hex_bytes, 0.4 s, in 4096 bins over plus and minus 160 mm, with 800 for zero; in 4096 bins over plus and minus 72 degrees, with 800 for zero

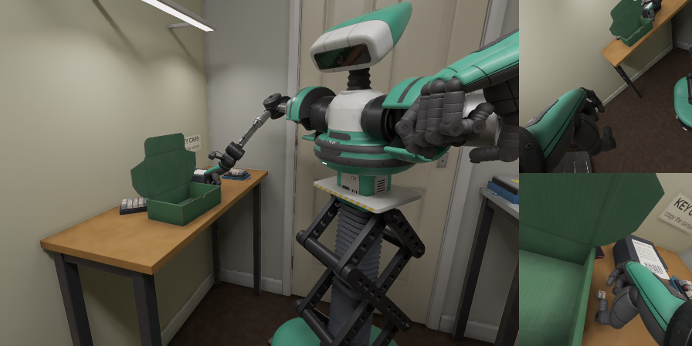R -213 375 1076, -14 98 -16, -76 -1 64, 16, tips 17 25 106, 17 69 108, 7 44 74, -10 40 66, -22 39 59. L 209 66 282, -1 100 -1, 91 1 -41, 16, tips 17 -25 107, 17 -69 108, 7 -43 74, -10 -40 66, -21 -39 60. Base. Camera 392, 0 26 97, 100 0 0

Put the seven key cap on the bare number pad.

7FD7FC879800800800E9680E82E8008107CF80B7F77FF8168007F180980B801801800800800800800800D53800800800800800800800800800800800800800800800800800800
